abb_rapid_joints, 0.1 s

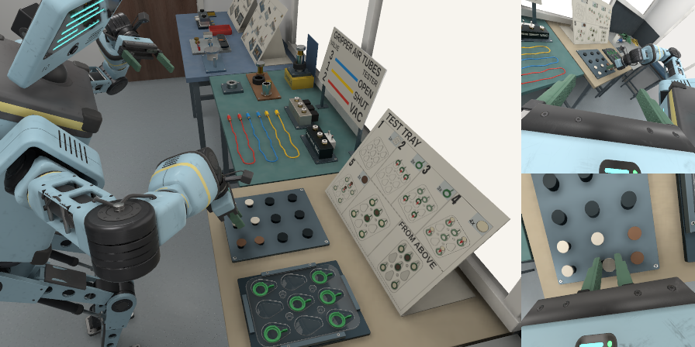R joints -23 112 46 131 -112 66 78, 470 -332 41, 39 -8 -92, -19 -98 0, 24. L joints 84 46 -14 138 -83 71 29, 396 113 297, 30 -89 -35, -84 -42 35, 110. Torso joints 331. Base. Camera 238 -961 735, 33 70 -63, 91 -42 0
T_ROB_R: MoveAbsJ [-23.3,112.3,45.9,131.1,-111.7,66.4,77.5], vmax, fine, tool0;
T_ROB_R: g_MoveTo 23.5;
T_ROB_L: MoveAbsJ [83.7,45.6,-13.7,138.3,-83.4,70.5,29.3], vmax, fine, tool0;
T_ROB_L: g_MoveTo 110.0;
Set_torso [330.7];
Set_base [0.0,0.0,0.0];

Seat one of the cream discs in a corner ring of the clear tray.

T_ROB_R: MoveAbsJ [-17.9,103.6,44.2,130.2,-109.7,70.1,69.9], vmax, fine, tool0;
T_ROB_R: g_MoveTo 17.8;
Set_base [0.0,-0.2,0.0];
